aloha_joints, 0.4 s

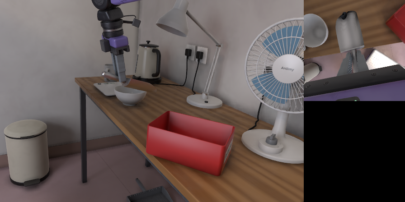R joints -38 67 -112 112 -133 83 114, 301 450 170, 12 19 -97, 71 -70 -5, 16. Torso joints 564. Camera 595 -349 370, -21 93 -31, 97 24 7
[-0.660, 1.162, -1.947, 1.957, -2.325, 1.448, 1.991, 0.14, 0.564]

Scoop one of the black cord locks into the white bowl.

[-0.916, 1.123, -1.803, 1.689, -2.287, 1.425, 1.974, 0.00, 0.564]
